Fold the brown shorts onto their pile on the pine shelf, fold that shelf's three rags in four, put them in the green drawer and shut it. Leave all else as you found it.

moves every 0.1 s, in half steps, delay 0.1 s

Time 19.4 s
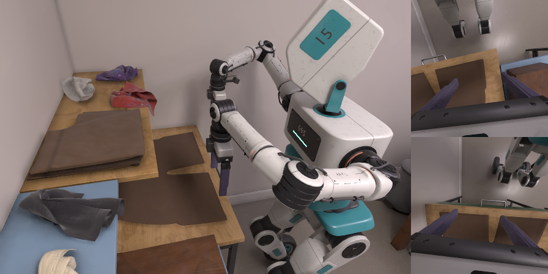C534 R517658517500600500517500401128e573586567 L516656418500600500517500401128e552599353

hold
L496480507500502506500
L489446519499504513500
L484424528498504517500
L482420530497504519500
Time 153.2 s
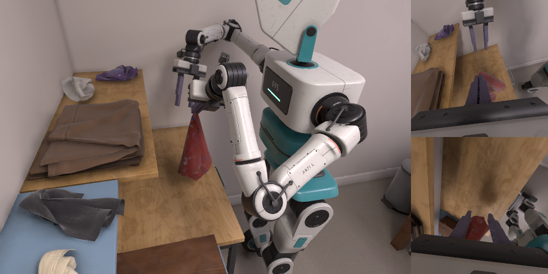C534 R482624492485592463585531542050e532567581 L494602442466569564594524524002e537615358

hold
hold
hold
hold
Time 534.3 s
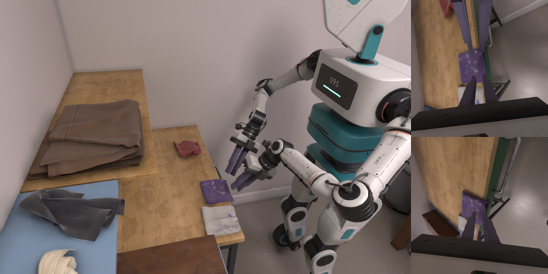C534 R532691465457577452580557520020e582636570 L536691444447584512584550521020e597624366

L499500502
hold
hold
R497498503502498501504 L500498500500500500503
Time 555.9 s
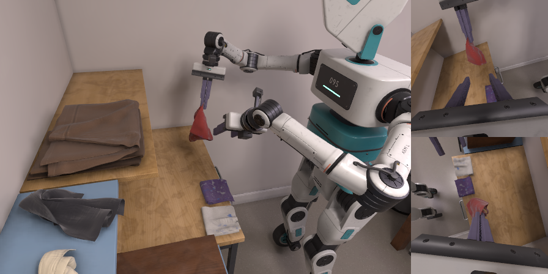C534 R502625494486596477401488511002e555594559 L519625448465565567594525524058e597600354

R501470496513480509500e494458492 L486474507507502498500
R500470494512478508500e494466489 L488474508
R501470496511478509500e497464492 L488474508504500498500
R503470497512478510500e500458497 L486474509507502498503
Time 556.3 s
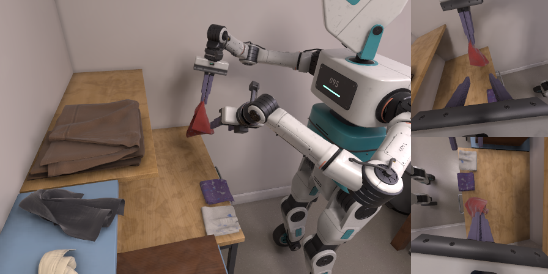C534 R502619493483597484402482494002e554586557 L517619449467563570594523524058e595598357

R501470496514478512500e500462494 L486472509507502498500
R502472494513480509500e498468487 L488476508506502500500
R503482497e501478496 L492484506503500500500
R501494498502496501500e502494501
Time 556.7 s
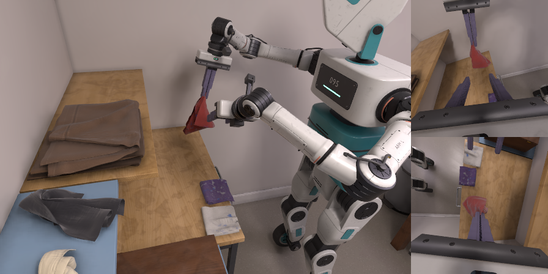C534 R502613492478597491406476477002e554578556 L514614451469560573595521523060e592597359

hold
hold
hold
hold
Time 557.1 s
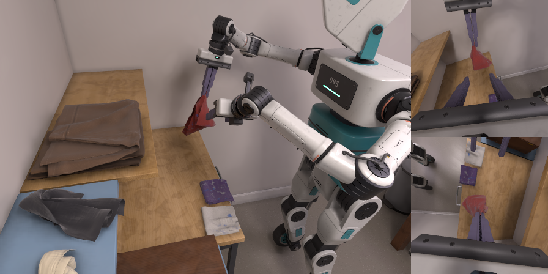C534 R502612492477597490406476476002e554579556 L514614451468560573595521524061e592597359

hold
hold
hold
hold
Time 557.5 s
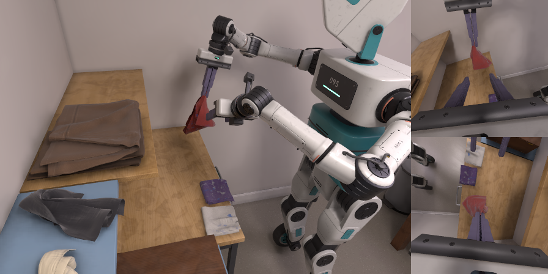C534 R502612492477597490406476476002e554579556 L514614451468560573595521524061e592597359

hold
hold
hold
hold
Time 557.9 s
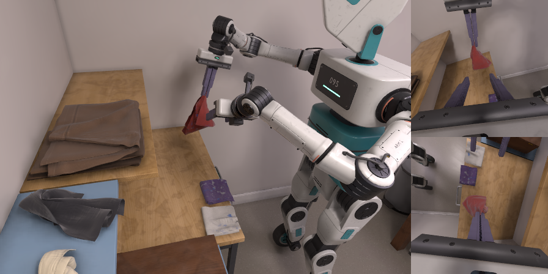C534 R502612492477597490406476476002e554579556 L514614451468560573595521524061e592597359

hold
hold
hold
hold
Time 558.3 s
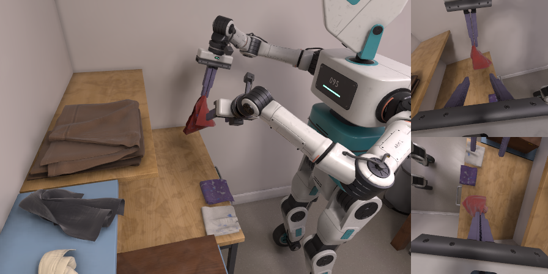C534 R502612492477597490406476476002e554579556 L514614451468560573595521524061e592597359

hold
hold
R500470500e504468498
R497462500e507450498
R485554495e505500512
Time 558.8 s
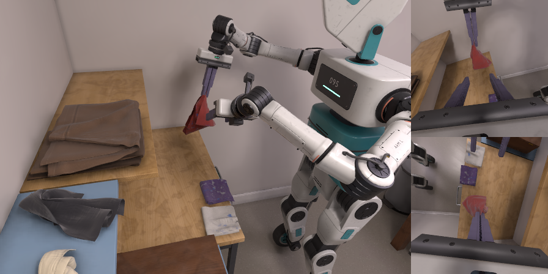C534 R502608492477597490406476476002e555573556 L514614451468560573595521524061e592597359

R471670494e497564516
R496630502
R563432515
R569378515 L506496500
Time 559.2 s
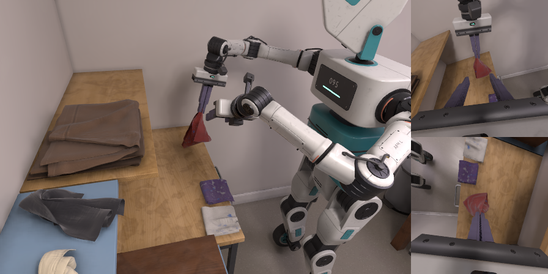C534 R501628492478597491406476476002e556578561 L513614451468560573595520524061e592597359

R481548494
R440620487
R505472504
R552354513
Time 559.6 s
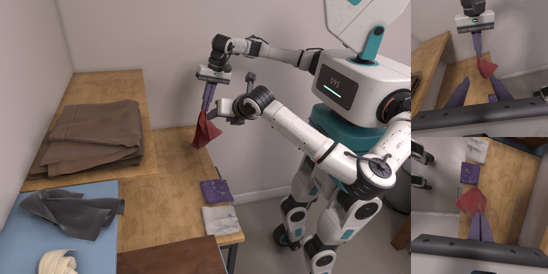C534 R501629492479597491406477476002e556579561 L513615451468560573595520524061e592598359

R516406503
R467494492
R464520493
hold
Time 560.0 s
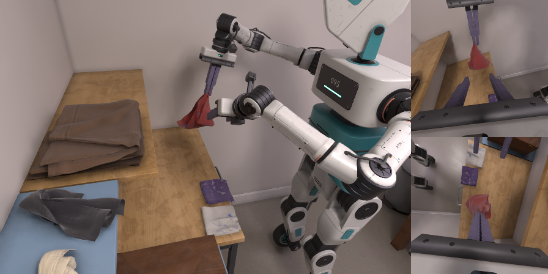C534 R502612492478597490406476476002e555574557 L513614451468560573595521524061e592598359

hold
hold
hold
hold
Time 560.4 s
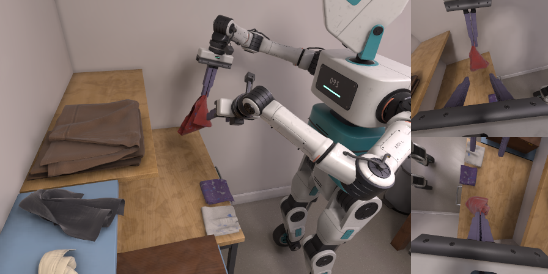C534 R502612492477597490406476476002e555574558 L514614451468560573595521524061e592597359

hold
hold
hold
hold
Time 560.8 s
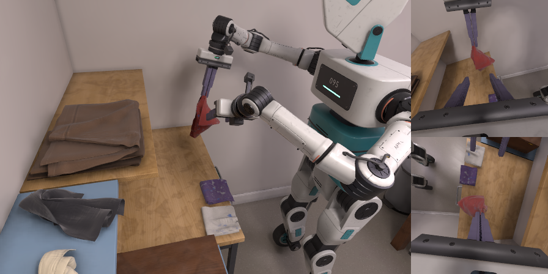C534 R502612492477597490406476476002e555574558 L514614451468560573595521524061e592597359

hold
hold
hold
hold
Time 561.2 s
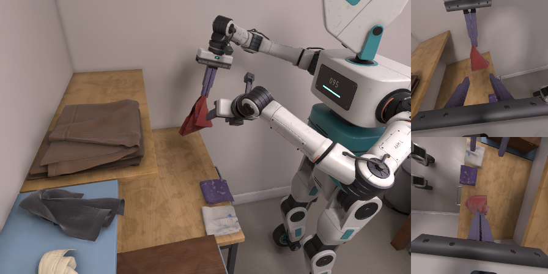C534 R502612492477597490406476476002e555574558 L514614451468560573595521524061e592597359

hold
hold
hold
hold
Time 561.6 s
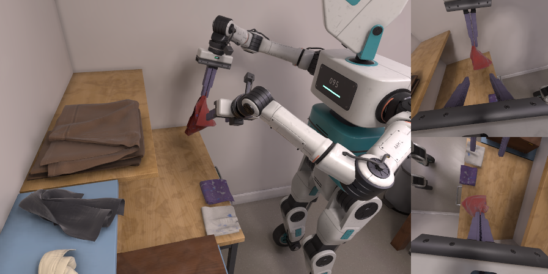C534 R502612492477597490406476476002e555574558 L514614451468560573595521524061e592597359

hold
hold
hold
hold
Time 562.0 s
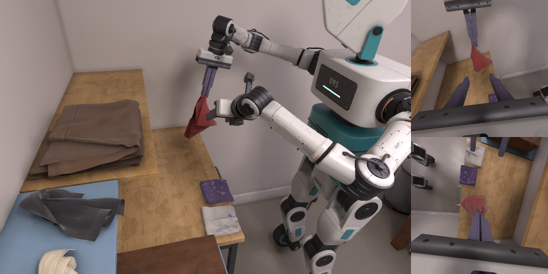C534 R502612492477597490406476476002e555574558 L514614451468560573595521524061e592597359

hold
hold
hold
hold
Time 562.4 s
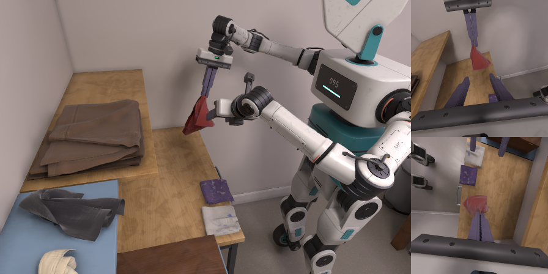C534 R502612492477597490406476476002e555574558 L514614451468560573595521524061e592597359

hold
hold
hold
hold
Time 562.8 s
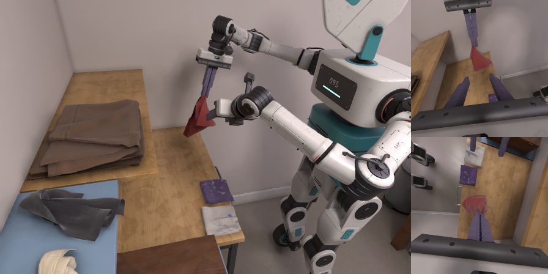C534 R502612492477597490406476476002e555574558 L514614451468560573595521524061e592597359

hold
hold
hold
hold
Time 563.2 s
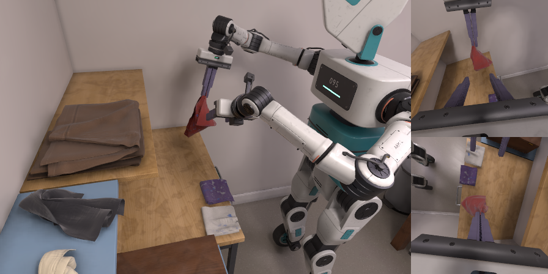C534 R502612492477597490406476476002e555574558 L514614451468560573595521524061e592597359

hold
hold
hold
R498502499500490500500 L499502507501500498497
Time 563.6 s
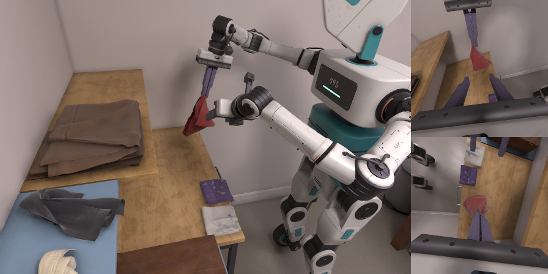C534 R502612492477597490406476476002e555574558 L514614451468560573595521524061e592597359

R497502495500478500500 L498504514
R497502495500474500500 L496506517503502497500
R497502495500474500500 L496504517503502497493
R497502495500474500500 L497504516503500497500
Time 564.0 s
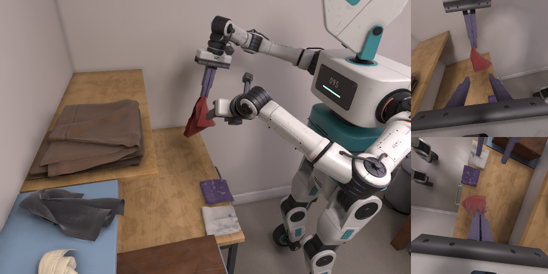C534 R502613491479597487411476462002e555575558 L513615454470560574595519524051e590598362

R497502495500474500500 L497504516
R497502495500474500500 L498506517503500497500
R497502495500474500500 L497506519503500497495
R497502495500476500500 L497504516503500497500
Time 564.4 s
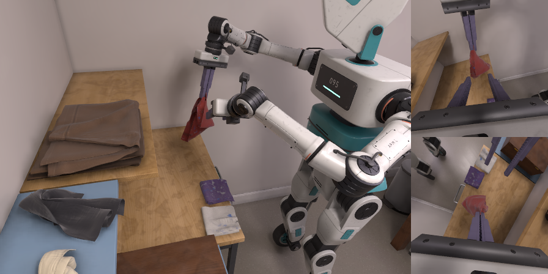C534 R501613490482597483420476445002e555576557 L513616458471559575596516524046e589599364

R497502495500476500500 L497504516503500497497
R497502495499474502500 L497504516503500497500
R497502495499474502500 L497504516503500497500
R497502495500474500500 L496504517
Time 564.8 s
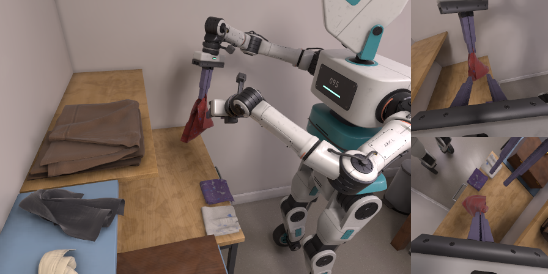C534 R500614489486597480432475431002e554577556 L512617461473558577596514524043e587600366

R497502495502474501500 L496504517503500497495
R497502495502476501500 L497504516
R498500496500476500500 L497504516503500497497
R498500496500474500500 L497506516
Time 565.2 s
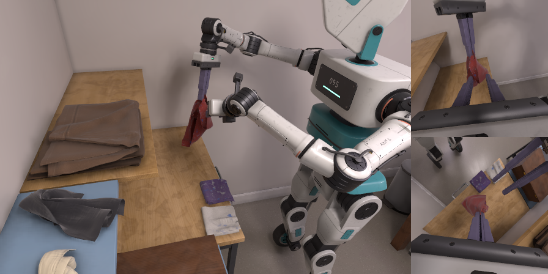C534 R500614488489597478447476419002e554577554 L511617465474557578596511524035e585600369

R497502495500474500500 L497506516503500497497
R497504495500474500500 L498504517
R498504496500474500500 L498504517503500497500
R498502496500476500500 L497504516503500497500
